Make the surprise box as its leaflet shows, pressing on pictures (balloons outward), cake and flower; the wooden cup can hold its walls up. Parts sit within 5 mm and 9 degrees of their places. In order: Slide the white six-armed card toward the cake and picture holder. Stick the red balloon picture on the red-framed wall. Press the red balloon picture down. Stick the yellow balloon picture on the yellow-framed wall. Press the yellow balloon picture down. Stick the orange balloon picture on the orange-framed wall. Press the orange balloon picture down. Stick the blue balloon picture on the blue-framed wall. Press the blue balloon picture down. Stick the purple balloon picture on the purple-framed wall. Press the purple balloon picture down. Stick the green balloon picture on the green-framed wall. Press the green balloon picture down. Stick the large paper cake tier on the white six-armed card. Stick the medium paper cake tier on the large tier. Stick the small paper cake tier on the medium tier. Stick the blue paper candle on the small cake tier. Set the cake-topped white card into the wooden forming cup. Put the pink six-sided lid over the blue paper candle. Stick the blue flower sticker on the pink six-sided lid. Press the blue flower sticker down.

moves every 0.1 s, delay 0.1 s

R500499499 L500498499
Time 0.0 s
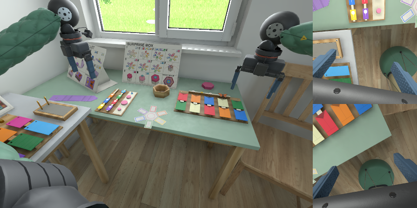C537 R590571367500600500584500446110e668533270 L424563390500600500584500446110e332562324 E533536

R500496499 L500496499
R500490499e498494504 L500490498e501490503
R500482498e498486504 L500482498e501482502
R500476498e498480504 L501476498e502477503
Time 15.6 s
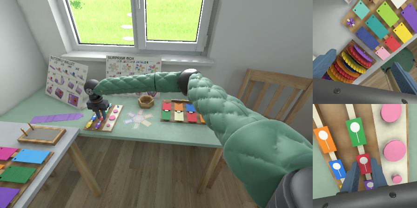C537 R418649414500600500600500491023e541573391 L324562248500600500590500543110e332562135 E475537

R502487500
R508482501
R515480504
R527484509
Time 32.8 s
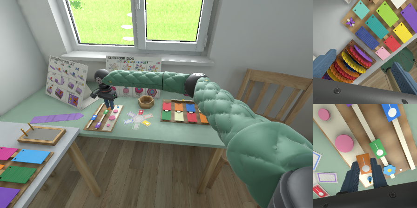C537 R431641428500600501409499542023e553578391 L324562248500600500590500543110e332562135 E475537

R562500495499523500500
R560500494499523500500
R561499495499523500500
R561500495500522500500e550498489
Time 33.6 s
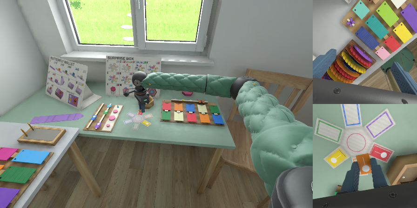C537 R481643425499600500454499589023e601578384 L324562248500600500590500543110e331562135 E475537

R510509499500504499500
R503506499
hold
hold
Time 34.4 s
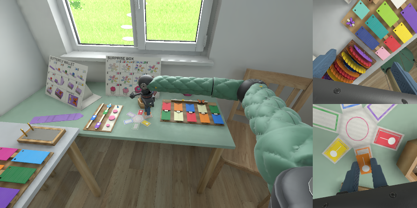C537 R487647424500600500461500592023e606580381 L324562248500600500590500543110e331562135 E475537

R501510499
R501509499
R501506499
R501503500
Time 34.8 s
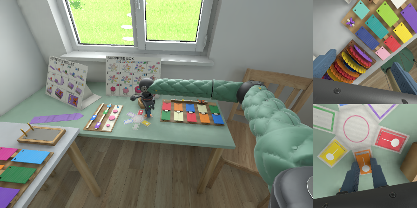C537 R488652424500600500461500592023e606582381 L324562248500600500590500543110e331562135 E475537

R501501500500500500510
hold
hold
hold
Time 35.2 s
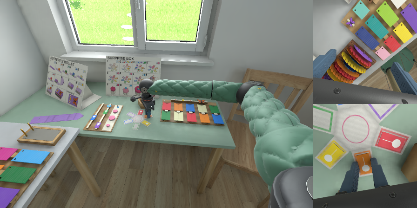C537 R488653424500600500461500592033e606582381 L324562248500600500590500543110e331562135 E475537

hold
R501496499
R500494501
R497495509
R494497516
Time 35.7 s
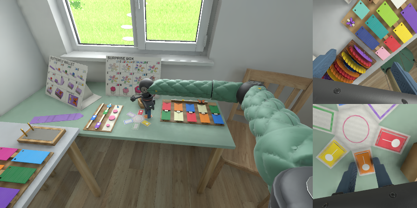C537 R488652425500600500461500592033e606582381 L324562248500600500590500543110e331562135 E475537

R496500512
R499503504
R501504500
R501502499
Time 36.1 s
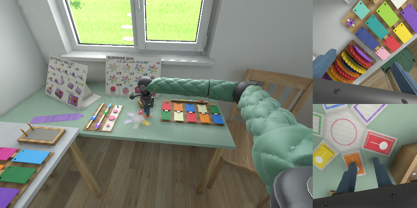C537 R486653429500600500461500592033e602583382 L324562248500600500590500543110e332562135 E475537

R501502499
hold
hold
R501493499e497496502
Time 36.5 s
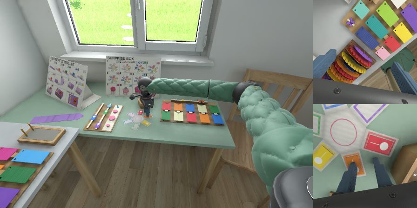C537 R486653429500600500461500592033e602583382 L324562248500600500590500543110e331562135 E475537

R500484499500500500503
R494474498500498500500
R485471496500494500500
R469477495501488501500
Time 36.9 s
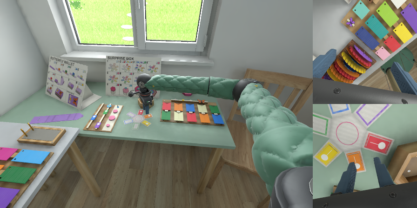C537 R483646429500600500459500591036e602580383 L324562248500600500590500543110e331562135 E475537

R456488493500483500500
R447495491500480500500
R442496490500478500500e445500513
R443498490500477500500e443499511
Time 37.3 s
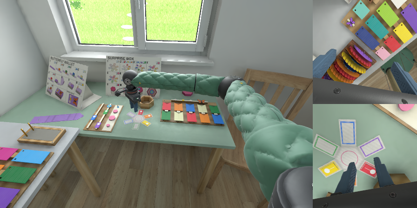C537 R463641425500600500437500577036e587579388 L324563248500600500590500543110e332562135 E475537

R442497490500477500500
R443497490501478501500
R442497489501477501500
R443498490500478500500
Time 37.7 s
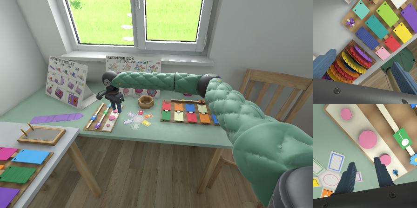C537 R437641421500600500414500550036e563578391 L324562248500600500590500543110e332562135 E475537

R443498490500478500500
R445498490501479501500
R453497492501482501500
R466497494500486501500
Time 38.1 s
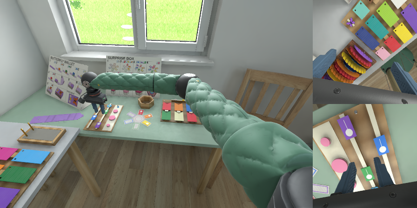C537 R413640417500600500402500520036e539578390 L324562248500600500590500543110e332562135 E475537

R480498496500492501500
R492499498
R498498499501499500500
hold
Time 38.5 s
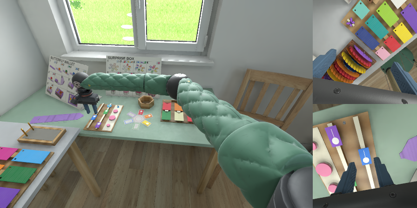C537 R405640415500600500400500509036e529578389 L325562248500600500590500543110e332562135 E475537

hold
R501504500
R501510500
R501514499
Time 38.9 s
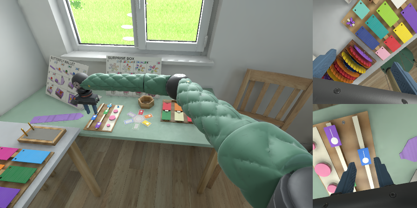C537 R404642416500600500400500509036e528578389 L325562248500600500590500543110e332562135 E475537

R501513499
R501511500
R501510500
R501506499
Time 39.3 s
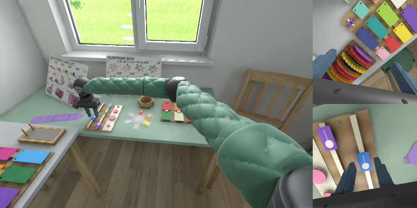C537 R404648416500600500400500509036e528581388 L325562248500600500590500543110e332562135 E475537

R502502499500500501482
hold
hold
hold
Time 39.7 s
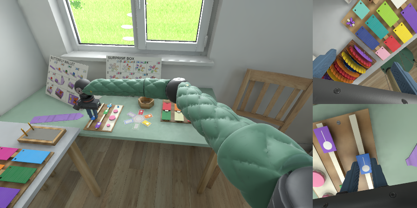C537 R405649415499600500400499509023e528582388 L325562248500600500590500543110e332562135 E475537

R501498500
R501493500500500500494
R501487499500499500500
R506482499500495500500
R512480499500489500500
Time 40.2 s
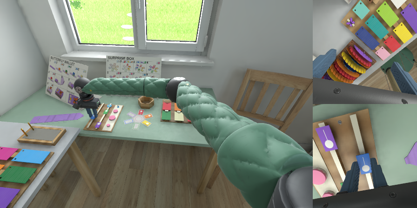C537 R405647415499600500400499509023e529581388 L325562248500600500590500543110e332562135 E475537

R522484498500478500500
R530492497500468500500
R537497497500461500500
R540498497499458500500
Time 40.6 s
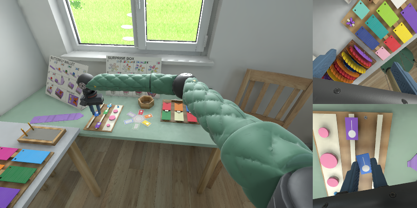C537 R413641415499600501403500477023e538577390 L325562248500600500590500543110e332562135 E475537

R541498497499457500500
R540499497500457500500
R541499497500456500500e534494501
R541499496500457500500e533494500
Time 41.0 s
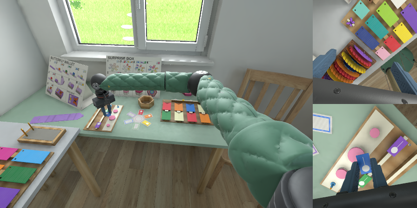C537 R430641414499600500437500423023e555575392 L324562248500600500590500543110e332562135 E475537

R541498497500457500500e533494499
R540499497500458499500
R537502497500461499500
R534505497500464500500
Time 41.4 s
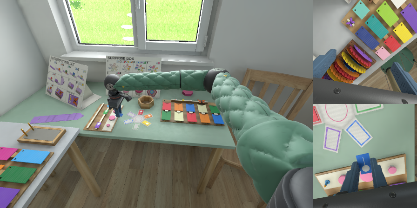C537 R447641413499600500496500400023e572572392 L324562248500600500590500543110e332562135 E475537

R525507498499473500500
R515509499499484500500
R507509499500493500500
R503506500
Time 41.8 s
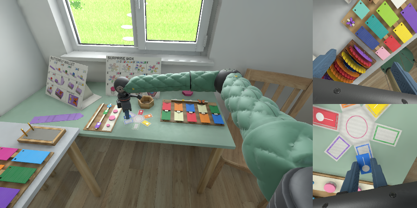C537 R458645412499600500537500407023e581572390 L324562248500600500590500543110e332562135 E475537

R501502500
R501500499500500500500
hold
hold
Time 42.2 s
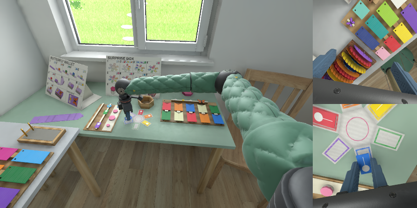C537 R458647412500600500539500408023e582573390 L324562248500600500590500543110e332562135 E475537

R501502500
R501506500
R500509500
R500510500500499500500
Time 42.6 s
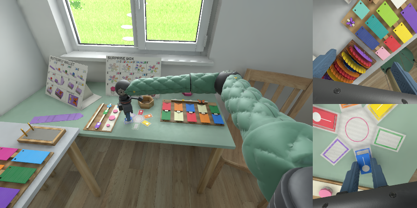C537 R458649412500600500539500408023e582574390 L324562248500600500590500543110e332562135 E475537

R500509500
R501506499
R501503499
R501500500501500500510
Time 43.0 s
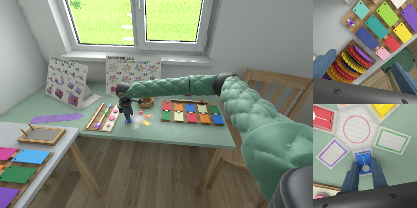C537 R458653412500600500539500408023e581576390 L324562248500600500590500543110e332562135 E475537

R501499500
hold
hold
hold
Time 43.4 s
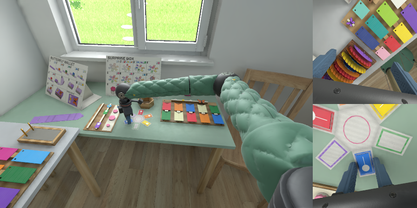C537 R458653412500600500539500408033e581576390 L324562248500600500590500543110e332562135 E475537

R501496499
R500493501
R497494509
R494497516
R496501512
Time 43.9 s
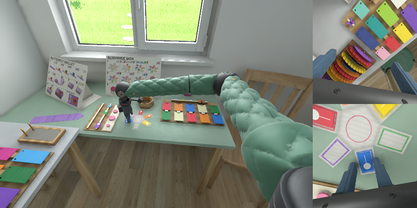C537 R457652414500600500540500408033e580575390 L324562248500600500590500543110e332562135 E475537

R500503504
R501503500
R501502499
hold
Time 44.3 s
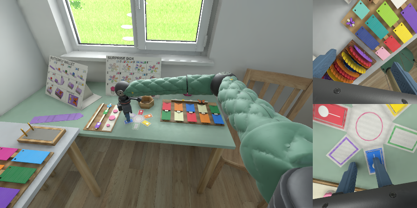C537 R456653417500600500539500408033e578576390 L324562248500600500590500543110e332562135 E475537

hold
hold
R501493499
R501483499500501501503e497492502
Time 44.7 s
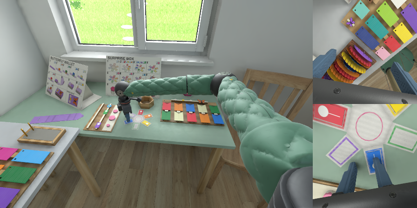C537 R456653417500600500539500408033e578576390 L324562248500600500590500543110e332562135 E475537

R498474498500506501500
R494471496500512500500
R485478493500522500500
R478488490500532500500
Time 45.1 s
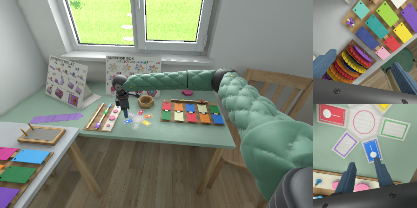C537 R454642416500600500527501404036e578571391 L324562248500600500590500543110e332562135 E475537

R474495488499539500500
R473497488500542500500
R472498487500543500500
R472498486500543500500e469506501
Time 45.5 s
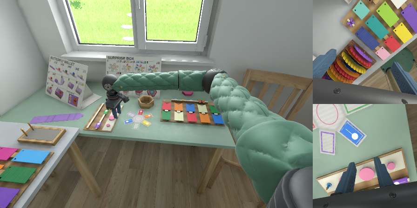C537 R442641411500600500468500405036e568573392 L324562248500600500590500543110e332562135 E475537

R472497486500543500500e469506500
R471497487500544501500e467506500
R471499487500544500500e468510498
R472499487500543500500e466509498
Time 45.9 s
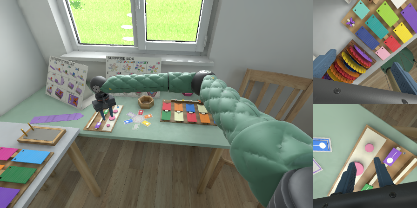C537 R429640405500600500416500445036e557575392 L324562248500600500590500543110e332562135 E475537

R474498488501540500500e470508497
R477498489501536500500e473510496
R484498492500526501500e479507497
R490498495500517501500
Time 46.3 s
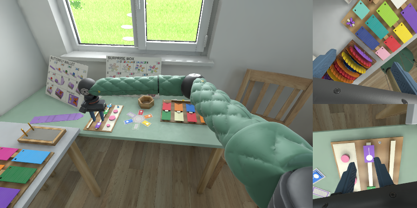C537 R418641400500600500400500499036e545579391 L324563248500600500590500543110e332562135 E475537

R497498498500508500500
R500498498
hold
hold
R501504500
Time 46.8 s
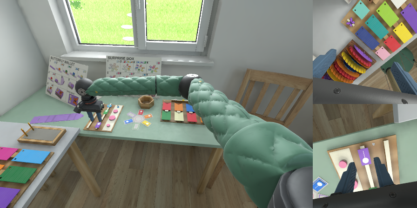C537 R416640399500600500400500510036e543579391 L324562248500600500590500543110e332562135 E475537

R501510500
R501513500
R501514500
R501512499
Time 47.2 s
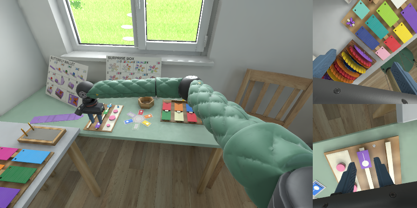C537 R416645399500600500400500510036e542581390 L324562248500600500590500543110e332562135 E475537

R501509499
R501505500
R502502500500500500482
hold
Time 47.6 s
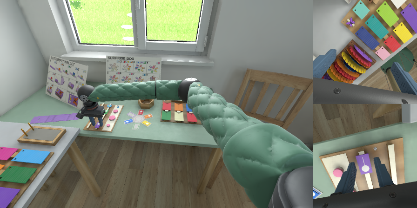C537 R416649399500600500400500510030e542583390 L324562248500600500590500543110e332562135 E475537

hold
hold
R501498500
R501493500500500500494
R502487500500499500500
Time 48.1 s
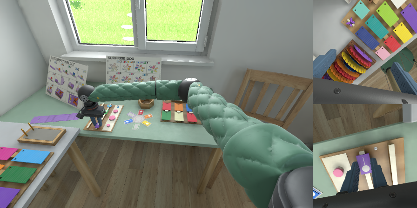C537 R416649399500600500400500510023e542583390 L324562248500600500590500543110e332562135 E475537

R507482503500496500500
R514480507500492501500
R525485515500484501500
R537493522500477500500
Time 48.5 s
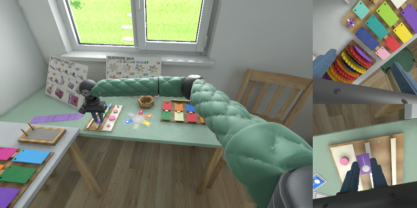C537 R420642402499600500400499500023e546580391 L324562248500600500590500543110e332562135 E475537

R544497527500472500500
R546498529500470500500
R548498530500469500500
R549499530500469500500
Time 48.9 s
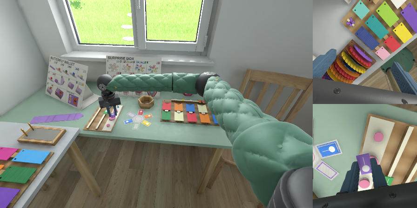C537 R439641414500600500409500458023e561577392 L324562248500600500590500543110e332562135 E475537

R546501528500471500500
R540504524500474500500
R529507518500481500500e515498498
R519510511500488500500
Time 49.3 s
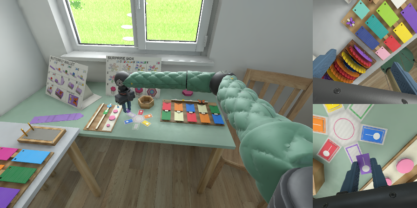C537 R457643426499600500434499425023e577575390 L324562248500600500590500543110e332562135 E475537

R509508505501495499500
R503506501501498500500
R500502499
hold
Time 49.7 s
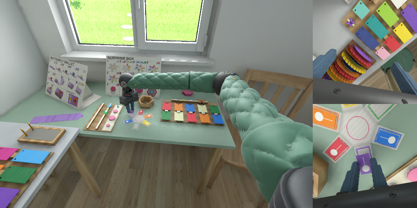C537 R460647428500600500440500420023e580574390 L324562248500600500590500543110e332562135 E475537

hold
hold
R501502499
R501506499
R501509500
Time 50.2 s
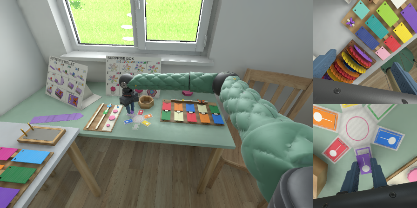C537 R460648428500600500440500420023e580575390 L324562248500600500590500543110e332562135 E475537

R502510500
R502509499
R501507499500500500500
R501504499
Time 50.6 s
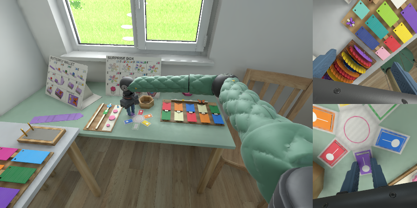C537 R460652427500600500440500420023e580577389 L324562248500600500590500543110e332562135 E475537

R501501500500500500510
hold
hold
hold
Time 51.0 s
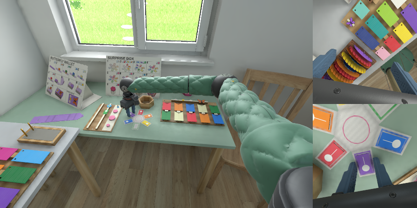C537 R460653428500600500440500420033e580578389 L324562248500600500590500543110e332562135 E475537

hold
R501496499
R500494498
R495494492
R490497486
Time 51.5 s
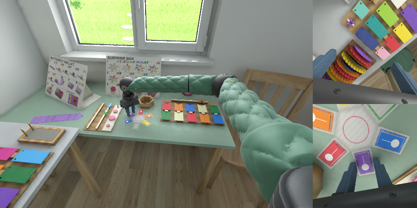C537 R460652427500600500440500420033e580577390 L324562248500600500590500543110e332562135 E475537

R492501489
R498503496
R501503499
R501503499
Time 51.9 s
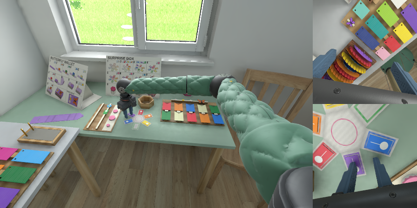C537 R457653424500600500440500420033e578578390 L324562248500600500590500543110e332562135 E475537

hold
hold
hold
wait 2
R501493499
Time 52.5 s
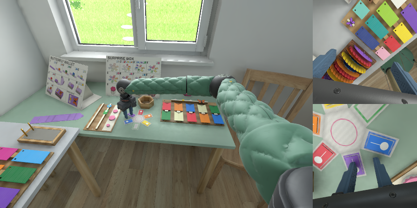C537 R457653424500600500440500420033e577578390 L324562248500600500590500543110e332562135 E475537

R500483500499501500503
R495474501500505500500
R487471501500511501500
R473477503500521501500
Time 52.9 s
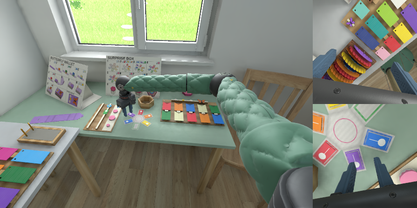C537 R456647424500600500437500422036e577576390 L324562248500600500590500543110e332562135 E475537

R461487506500530500500
R452494507500536500500
R450497507500539500500e441502502
R452497506500538500500
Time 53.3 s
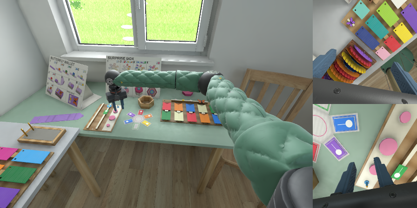C537 R440641426500600500411500455036e562575392 L324562248500600500590500543110e332562135 E475537

R457497506501534500500
R469497505501525500500
R482498502501515500500
R493498501501507501500
